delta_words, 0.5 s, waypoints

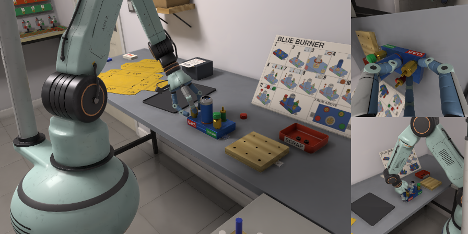R 20 486 971, 39 84 -39, -8 45 89, 42, tips 0 -28 147, 25 15 147, -25 14 147. Base. Camera 1404, -4 46 88, 100 9 0

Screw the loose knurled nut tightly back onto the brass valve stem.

R right 0 tipnear 24 ccw 51 tipleft 24 open 1t500500500i501500500m500500500 B500500500
